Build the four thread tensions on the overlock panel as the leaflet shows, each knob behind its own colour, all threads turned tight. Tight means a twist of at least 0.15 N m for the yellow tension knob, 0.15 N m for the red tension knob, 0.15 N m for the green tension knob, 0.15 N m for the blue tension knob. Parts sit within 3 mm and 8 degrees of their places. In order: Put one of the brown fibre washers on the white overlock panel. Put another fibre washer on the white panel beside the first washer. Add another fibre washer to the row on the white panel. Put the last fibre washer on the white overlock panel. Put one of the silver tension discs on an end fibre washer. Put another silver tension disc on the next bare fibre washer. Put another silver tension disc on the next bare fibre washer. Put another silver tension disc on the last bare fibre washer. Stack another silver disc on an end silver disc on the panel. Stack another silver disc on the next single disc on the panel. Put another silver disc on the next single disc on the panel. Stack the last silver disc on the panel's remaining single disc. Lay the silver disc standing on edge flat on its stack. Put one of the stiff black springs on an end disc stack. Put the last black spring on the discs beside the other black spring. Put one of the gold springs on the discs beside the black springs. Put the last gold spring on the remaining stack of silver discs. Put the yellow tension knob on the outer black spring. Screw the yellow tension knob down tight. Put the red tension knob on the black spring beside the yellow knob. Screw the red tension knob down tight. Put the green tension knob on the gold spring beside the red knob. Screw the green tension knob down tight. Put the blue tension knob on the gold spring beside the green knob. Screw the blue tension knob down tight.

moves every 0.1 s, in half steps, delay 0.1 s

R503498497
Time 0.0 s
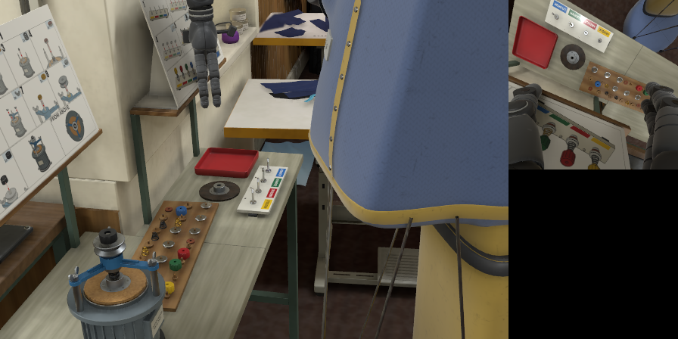C526 R462646666500600499517499401152t500408677i515590678m485590678e540502715

B496502502
B486507508
R506494497 B473513516
B461518523
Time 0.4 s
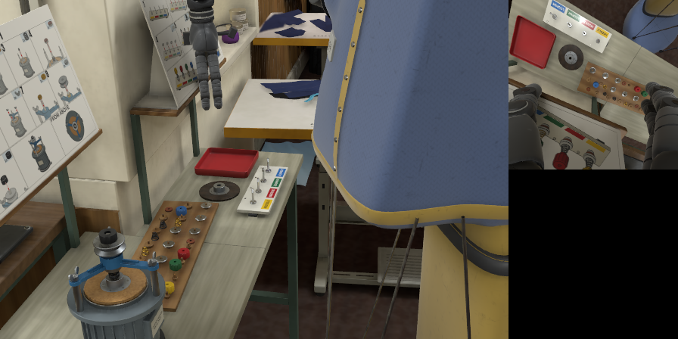C526 R464647662500600499519499402152t500408677i515590678m485590678e543501712

B454521527
B450523529
B451523528
B456521525
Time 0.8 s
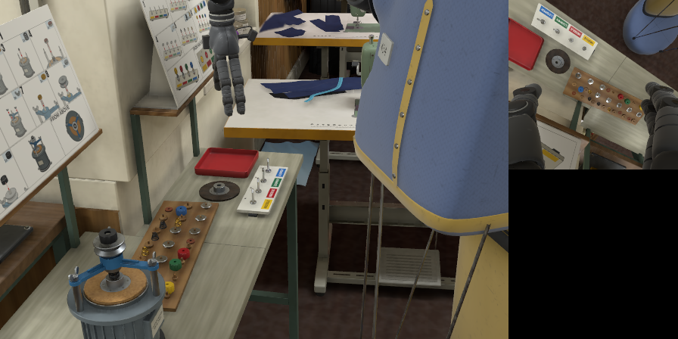C526 R477646648499600499527500404152t500408677i515590678m485590678e549501705

B465517520
B477511513
B489505507
B496503510
